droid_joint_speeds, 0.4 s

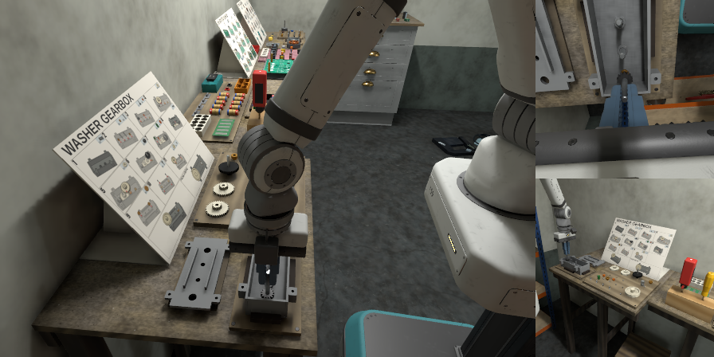R joints -29 35 114 0 31 -66, 484 233 80, 0 0 -100, -100 -8 0, 6. Torso joints 541. Base. Camera 429 581 517, 13 -81 -57, -99 -17 1

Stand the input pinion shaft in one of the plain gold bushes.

[0.00, 0.06, 0.00, 0.00, -0.07, 0.00, 1.00, 0.000, 0.000, 0.000, 0.000]
